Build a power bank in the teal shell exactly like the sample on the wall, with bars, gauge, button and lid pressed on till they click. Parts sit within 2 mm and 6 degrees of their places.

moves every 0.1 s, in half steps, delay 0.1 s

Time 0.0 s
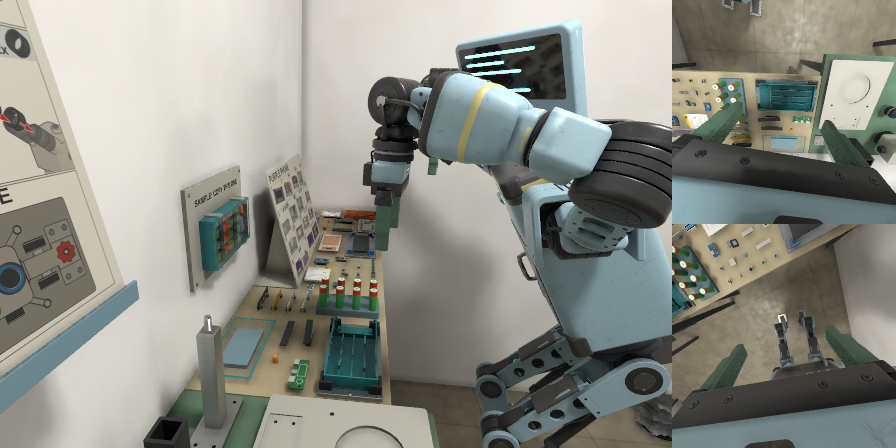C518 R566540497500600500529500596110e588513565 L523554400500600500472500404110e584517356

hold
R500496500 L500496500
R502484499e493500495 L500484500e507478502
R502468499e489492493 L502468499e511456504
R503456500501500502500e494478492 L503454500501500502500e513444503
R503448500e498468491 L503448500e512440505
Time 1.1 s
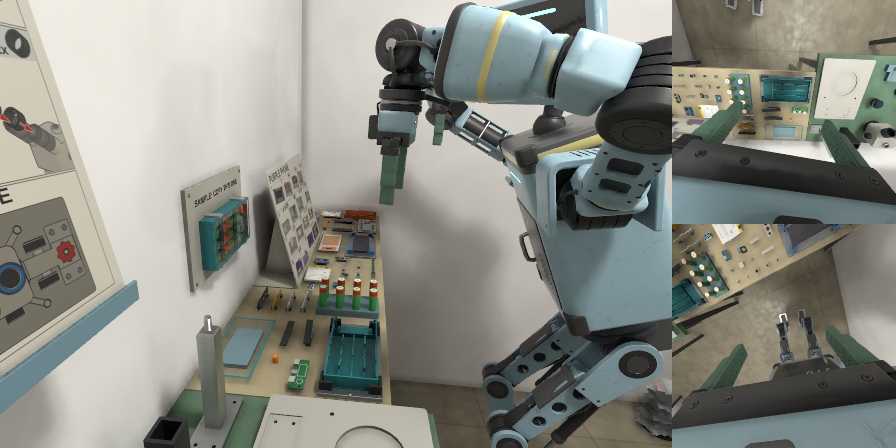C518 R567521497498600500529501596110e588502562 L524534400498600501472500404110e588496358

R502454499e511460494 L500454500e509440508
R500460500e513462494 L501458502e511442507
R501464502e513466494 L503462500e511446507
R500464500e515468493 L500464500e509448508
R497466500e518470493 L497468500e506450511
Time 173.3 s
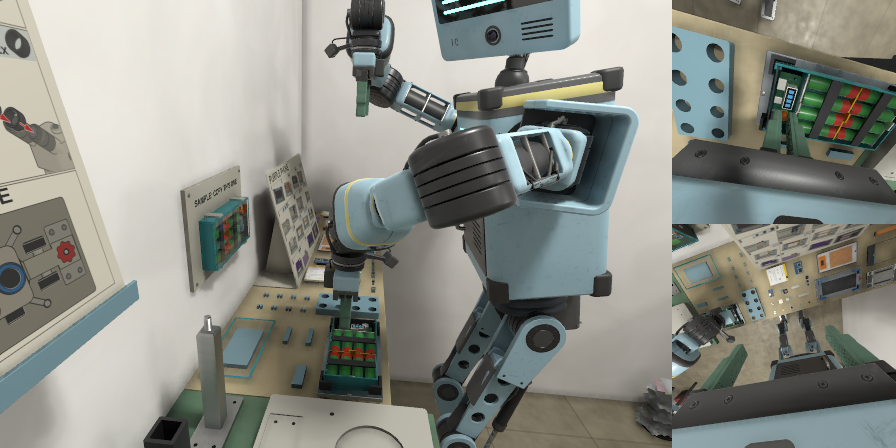C518 R516506482500600500514500599110e535487548 L508609415500600497492497400008e535519353

L500498500
hold
hold
hold
hold
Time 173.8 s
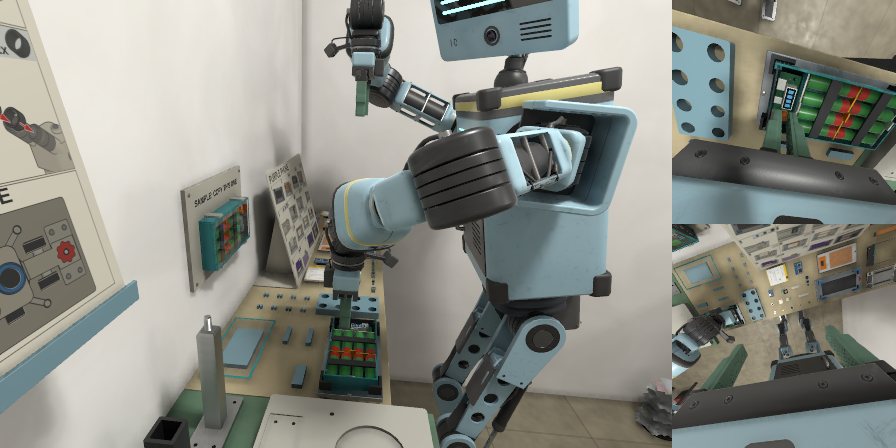C518 R516506482500600500514500599110e535487548 L508609415500600497492497400008e535519353

L500496500
L500494500
L500494500
hold
hold
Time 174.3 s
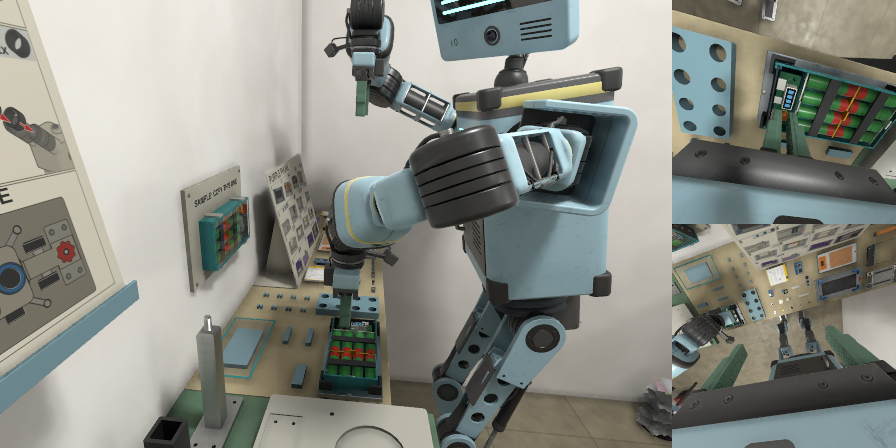C518 R516506482500600500514500599110e535487548 L508608415500600498492498400008e535519353

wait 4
L500504500
L500506500500500500510
L500504500500500500507
hold
hold
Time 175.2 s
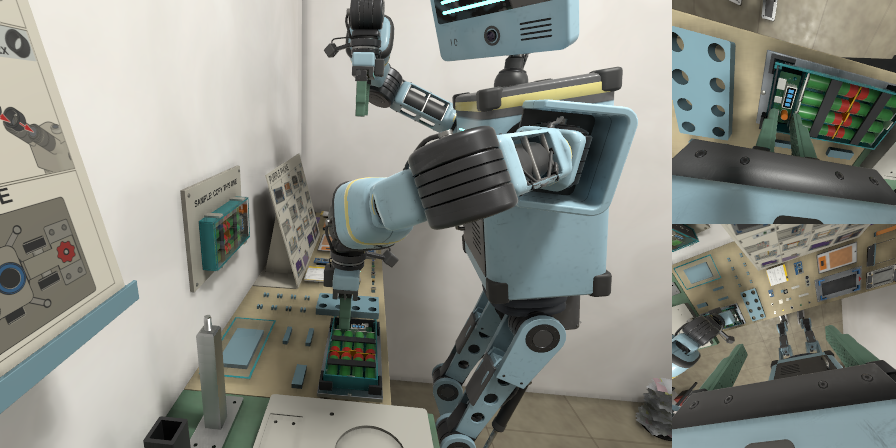C518 R516506482500600500514500599110e535487548 L508608415500600497492497400015e535519353

hold
hold
L500494500
L497488500500504500540
L483480496504516502540
L465478492508532504540
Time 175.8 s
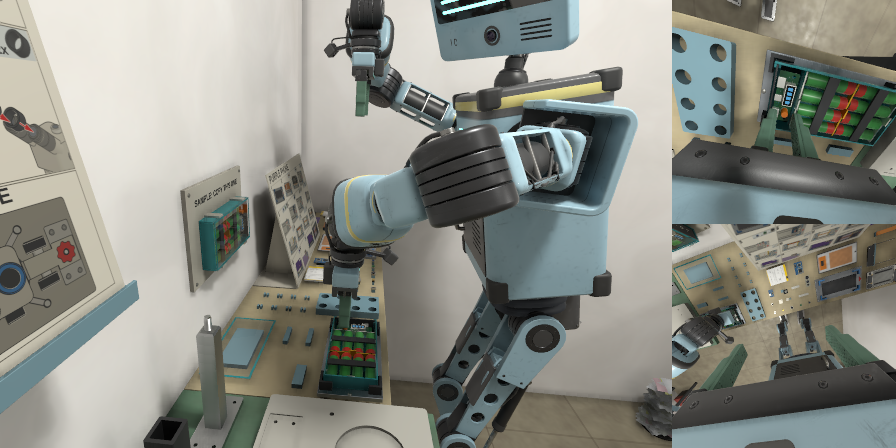C518 R516506482500600500514500599110e535487548 L506606415499600499487499401035e536518352

L444484489512550508540e511488488
L427494487516564513540e511492491
L423500485517568512534
L428502484517566512500
L435508487515564511500
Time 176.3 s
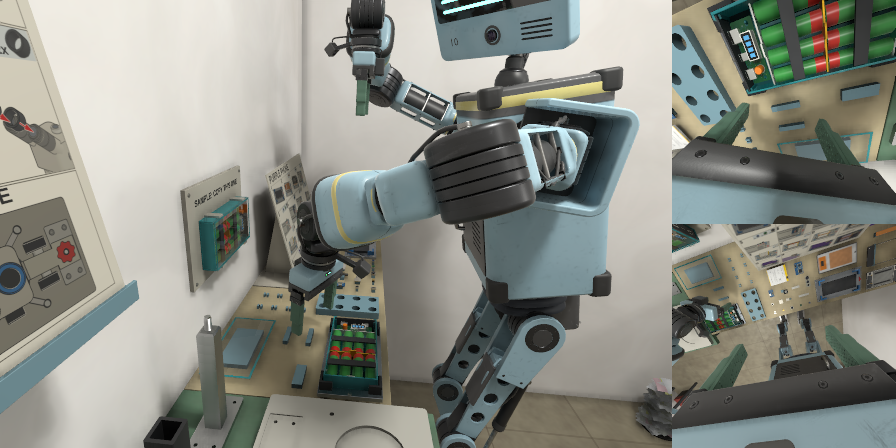C518 R516506482500600500514500599110e535487548 L488604411493599516436508424098e539518350

L435508487515562511500
L434506489515562511500
L435506487516562513500e486540514
L435508487516562513500e485558520
L436514485515562511500e475556533
